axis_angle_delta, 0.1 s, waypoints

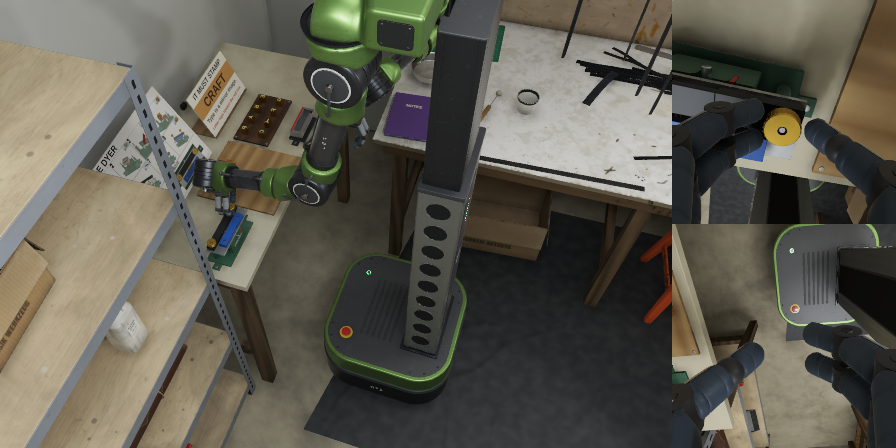R 194 -77 1051, 0 0 -100, -100 -1 0, 27, tips 0 -22 146, 12 21 147, -12 22 146. L 507 127 873, -1 1 -100, 14 -99 -1, 28, tips 0 23 145, 12 -22 146, -12 -22 146. Base. Camera -238 1089 2369, 23 -54 -81, -94 -34 -4

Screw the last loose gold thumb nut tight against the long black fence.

right position: 0.1 0.0 0.0; rotation: -0.73 -0.68 -0.06 0.4; gripper: 2.7; thumb: 0.0 0.1 -0.1; index: 0.0 0.0 0.0; middle: 0.0 0.0 0.0
left position: 0.0 -0.1 0.0; rotation: 0.00 -0.02 1.00 37.5; gripper: 2.7; thumb: 0.0 0.0 0.0; index: 0.0 0.1 0.0; middle: 0.0 0.0 0.0
base: -0.1 0.0 0.0
